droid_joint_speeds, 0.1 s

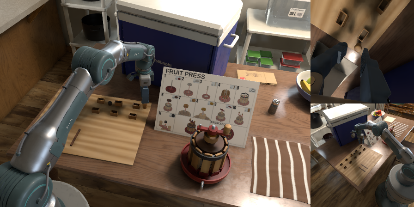R joints 21 61 57 0 63 57, 709 -258 843, -1 0 -100, 98 21 -1, 40. Torso joints 143. Base. Camera -299 -365 1706, 74 4 -67, 7 -100 2

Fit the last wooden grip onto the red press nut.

[0.00, 0.03, 0.08, -0.01, -0.16, 0.00, 0.55, 0.000, 0.000, 0.000, 0.00]
